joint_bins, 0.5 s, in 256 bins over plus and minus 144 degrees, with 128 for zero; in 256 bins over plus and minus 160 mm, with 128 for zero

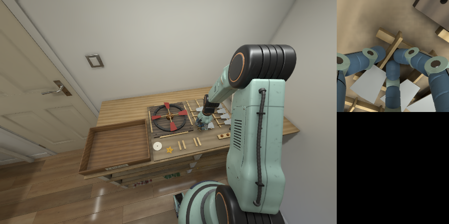R joints 16 36 113 2 26 -18, 430 -134 874, -1 -1 -100, 100 1 -1, 10, tips 0 -19 146, 9 5 147, -8 5 147. Torso joints 313. Base. Head -12 50. Camera 45 194 1561, 63 -13 -77, -21 -98 0

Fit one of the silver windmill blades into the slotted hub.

128 128 128 128 128 128 0 128 132 128 124 127 128 132 126 128 128 128 128 128 128 128
